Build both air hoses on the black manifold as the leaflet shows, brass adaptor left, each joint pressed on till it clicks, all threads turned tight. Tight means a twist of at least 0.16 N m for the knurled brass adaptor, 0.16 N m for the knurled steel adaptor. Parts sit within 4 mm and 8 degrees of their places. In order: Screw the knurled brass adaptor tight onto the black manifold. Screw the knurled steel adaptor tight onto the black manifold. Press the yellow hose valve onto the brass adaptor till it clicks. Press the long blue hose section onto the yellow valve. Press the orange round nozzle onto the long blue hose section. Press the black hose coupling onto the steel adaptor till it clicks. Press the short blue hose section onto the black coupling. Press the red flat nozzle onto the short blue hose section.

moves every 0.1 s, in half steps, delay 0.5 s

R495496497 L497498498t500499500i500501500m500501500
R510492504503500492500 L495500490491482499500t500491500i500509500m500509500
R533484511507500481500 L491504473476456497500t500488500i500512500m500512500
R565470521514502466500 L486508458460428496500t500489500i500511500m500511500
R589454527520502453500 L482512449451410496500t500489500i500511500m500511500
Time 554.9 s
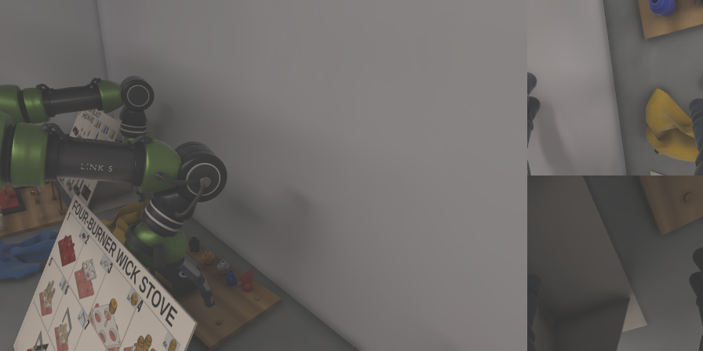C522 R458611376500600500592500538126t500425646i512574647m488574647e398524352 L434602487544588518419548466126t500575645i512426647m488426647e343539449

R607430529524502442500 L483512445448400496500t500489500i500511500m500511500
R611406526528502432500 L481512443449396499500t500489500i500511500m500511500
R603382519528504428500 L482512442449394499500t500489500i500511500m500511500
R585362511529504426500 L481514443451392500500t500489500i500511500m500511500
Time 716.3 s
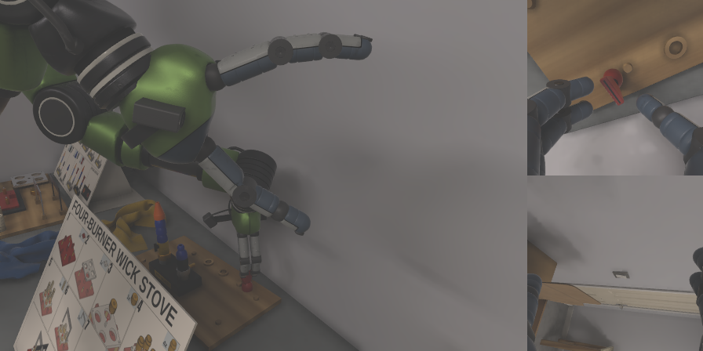C522 R509525323597524498524403500126t500425646i512574647m488574647e396554326 L489625425499600500478500598037t500527646i512473647m488473646e412542425

L496504501
hold
hold
hold
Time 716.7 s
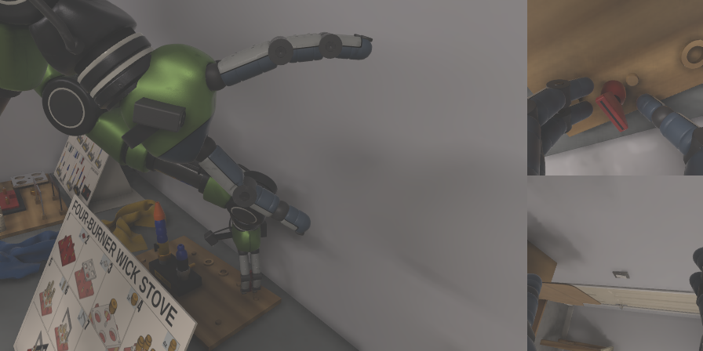C522 R509525323597524498524403500126t500425646i512574647m488574647e396554326 L489634425500600500478500598037t500527646i512473647m488473646e417538424

hold
hold
hold
L498496502
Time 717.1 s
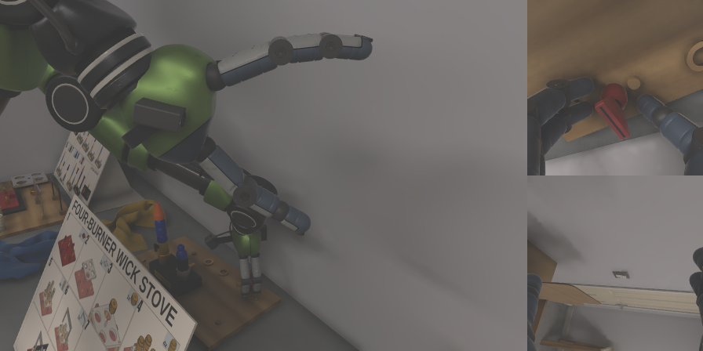C522 R509525323597524498524403500126t500425646i512574647m488574647e396554326 L489635425500600500478500598037t500527646i512473647m488473646e419536424

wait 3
Lt500495500i500505500m500505500
hold
Lt500495500i500505500
Lt500495500i500506500m500505500
Lt500495500i500505500m500505500
Lt500495500i500505500
Lt500495500i500506500m500505500
Lt500495500i500506500m500505500
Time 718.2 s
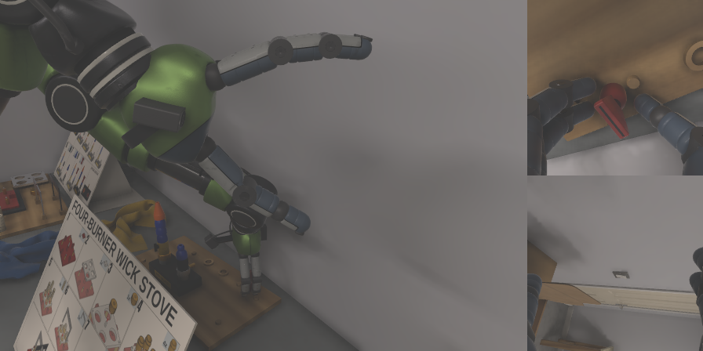C522 R509525323597524498524403500126t500425646i512574647m488574647e396554326 L489635425500600500478500598031t500524646i512476647m488476646e419536424

Lt500499500i500501500
Lt500498499i500502499m500501500
Lt500490496i500508497m500506498
Lt500481492i500515494m500512495
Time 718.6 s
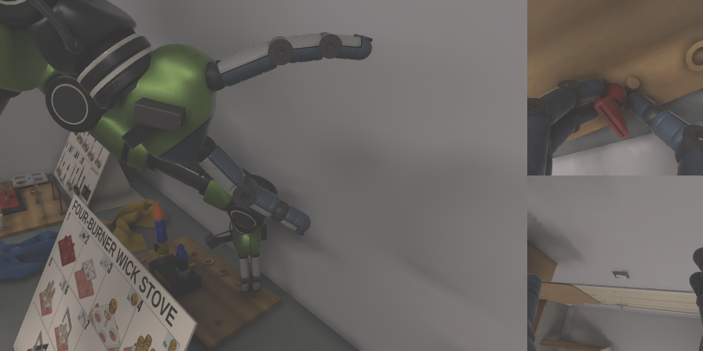C522 R509525323597524498524403500126t500425646i512574647m488574647e396554326 L489635425500600500478500598020t500519646i512482647m488481646e419536424

Lt500476488i500520491m500518492
hold
L496480501t500481491i500519492m500516493
L496448501500502500500t500485494i500516494m500513495
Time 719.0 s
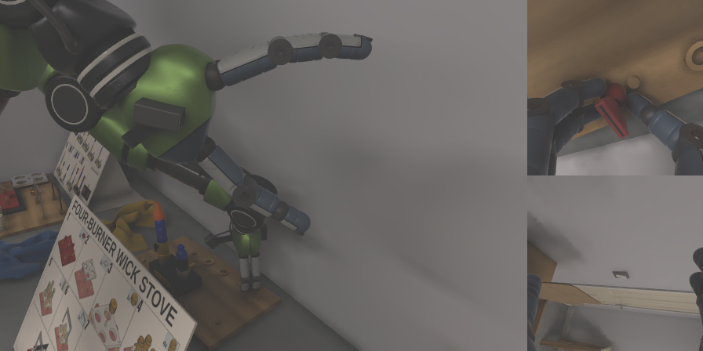C522 R509525323597524498524403500126t500425646i512574647m488574647e396554326 L489635425500600500478500598017t500517646i512484647m488484647e419536424

L489416502500512500500t500486494i500515494
L475394502500530502500t500485494i500516494
L460384503500548502500t500481491i500519492m500516493
L441388505499576504500t500479490i500520491m500518492
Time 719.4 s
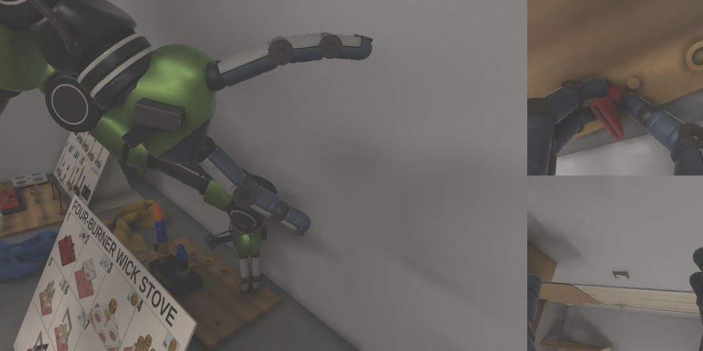C522 R509525323597524498524403500126t500425646i512574647m488574647e396554326 L489635425500600500478500598012t500514644i512484647m488485646e419536424

L423400507499604504500
L410422508497626505500
L401442510497638505500
L399462510497644503500
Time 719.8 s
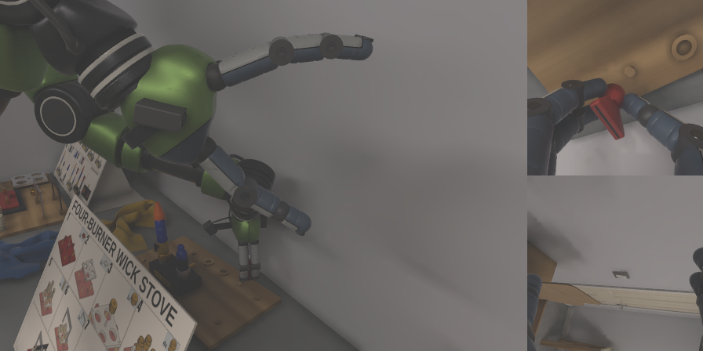C522 R509525323597524498524403500126t500425646i512574647m488574647e396554326 L489626425500600500483501599013t500514645i512484647m488485646e411543426

L399476510495644503500
L402490508493640503500
L410496506492630500500
L436500504494596499500
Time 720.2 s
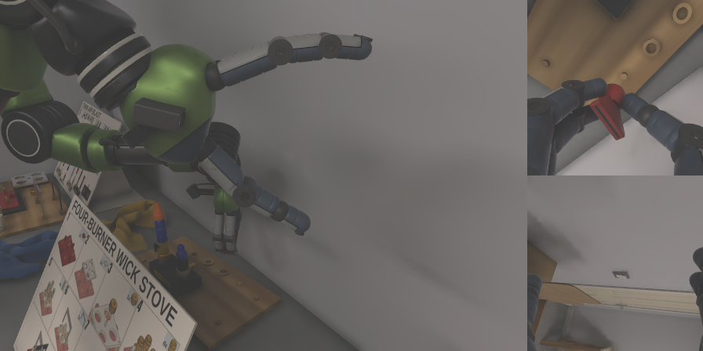C522 R509525323597524498524403500126t500425646i512574647m488574647e396554326 L479610425498600498529502596012t500514645i512485647m488485646e391554429

L463500502497558497500
hold
Lt500484493i500516493m500514494
Lt500486494i500515494m500512495
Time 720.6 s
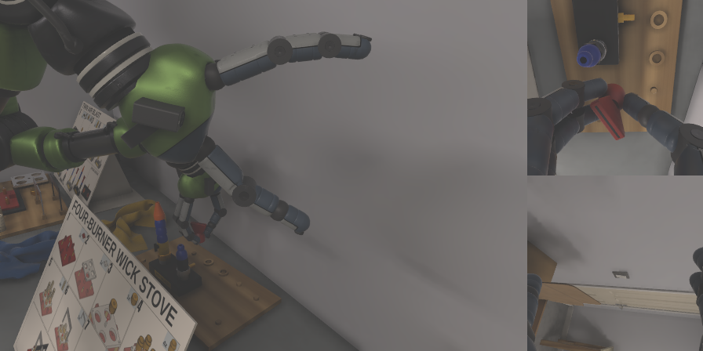C522 R509525323597524498524403500126t500425646i512574647m488574647e397554326 L464606426493600499586507550012t500514645i512485647m488485646e368559435

hold
Lt500484493i500516493m500514494
L496506501500498502500t500479491i500520492m500517493
L496516499501498504500t500479490m500518492
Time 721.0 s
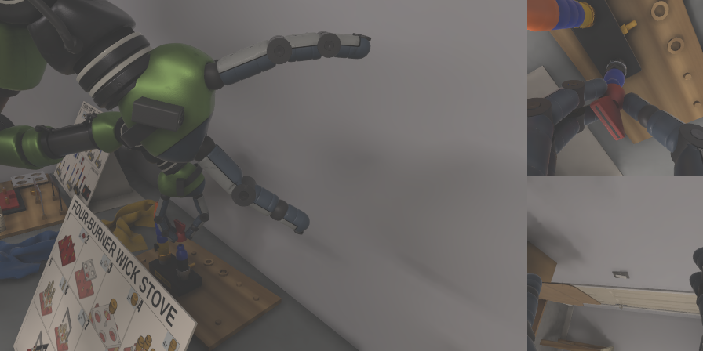C522 R509525323597524498524403500126t500425646i512574647m488574647e397554326 L456606427493600499599507512012t500514645i512485647m488485646e357560437

L496522499
L498522500502498502500
L498520500
L498520500
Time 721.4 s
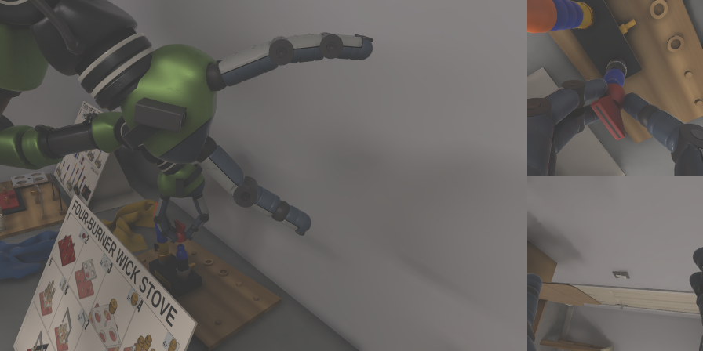C522 R509525323597524498524403500126t500425646i512574647m488574647e397554326 L456606427493600499599507509013t500515645i512485647m488485646e357560437

L496522499
L496522501
L496526501t500478489i500521490m500519491
L496530501t500475487i500524489m500521490
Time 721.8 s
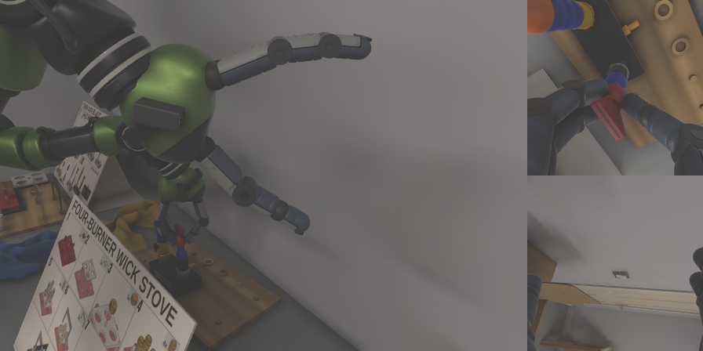C522 R509525323597524498524403500126t500425646i512574647m488574647e397554326 L456609426492600499599509510012t500514645i512485647m488485646e358560437

L494536501t500472485i500526487m500523489
L494540501t500470483
L494536501
hold
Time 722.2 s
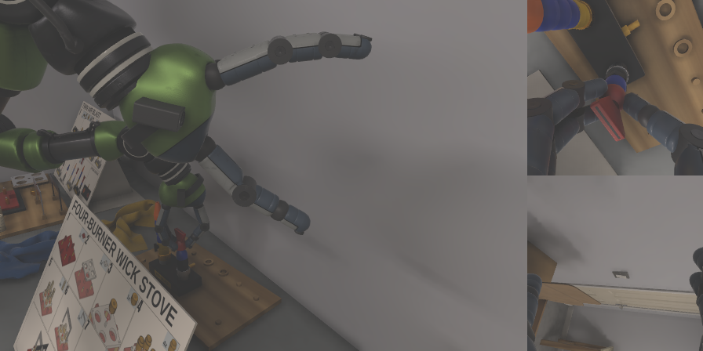C522 R509525323597524498524403500126t500425646i512574647m488574647e397554326 L456611426492600499599508511012t500514644i512485647m488485646e358559437

L491518502
L492504500
L492494500
L494488501
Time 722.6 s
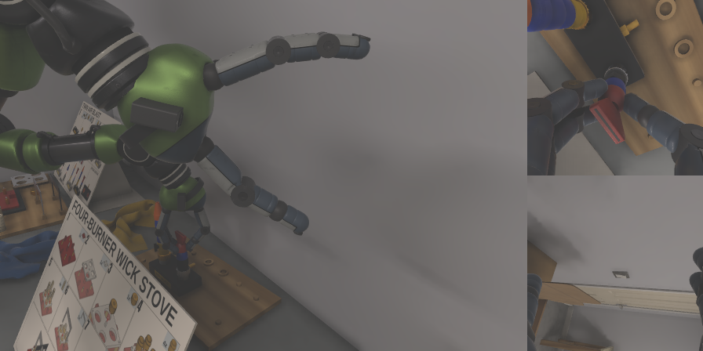C522 R509525323597524498524403500126t500425646i512574647m488574647e397554326 L456613426492600500599508511011t500513644i512485646m488485645e358559437

L494488501
hold
hold
hold
